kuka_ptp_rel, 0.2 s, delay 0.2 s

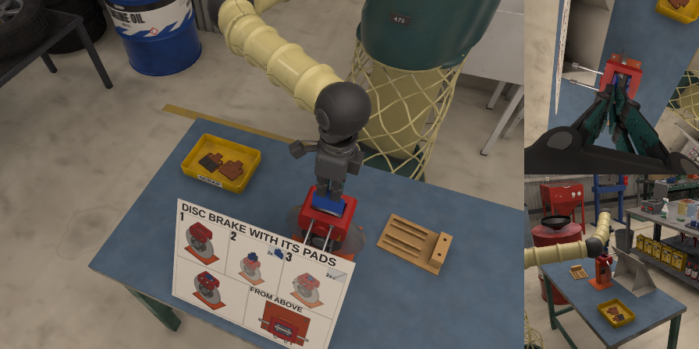R joints 92 13 96 78 -89 -97 -36, 817 110 329, -1 0 -100, -98 -19 1, 5. Torso joints 687. Base. Camera 1232 271 976, -46 -38 -80, -57 82 -6

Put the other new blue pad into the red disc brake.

PTP_REL {A1 -0.48, A2 0.16, A3 -0.82, A4 0.31, A5 -0.24, A6 1.00, A7 0.10}
GRIP(0.0)
